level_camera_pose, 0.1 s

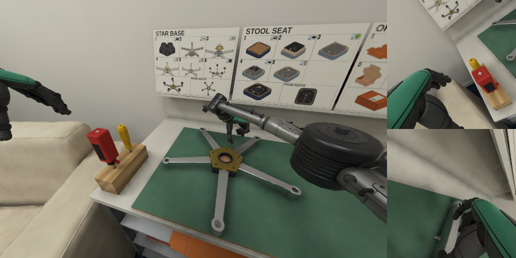R 209 369 487, 23 94 -24, 81 -5 58, 41, tips 15 7 121, 15 83 117, 7 43 74, -10 41 66, -21 39 60. L -363 148 265, 1 100 0, -20 0 -98, 96, tips 15 12 123, 21 -106 124, 4 -106 125, -13 -107 122, -28 -104 102. Base. Head 0 20. Camera 433, 0 54 84, 100 0 0
R552592372523594476581495558041t500500500i500500500m500500500r500500500l500500500 L409537316501600500480500402096t500500500i500500500m500500500r500500500l500500500 B500500500 E500500

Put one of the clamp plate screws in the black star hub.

R553592371524594475581495558028t501510486i501490491
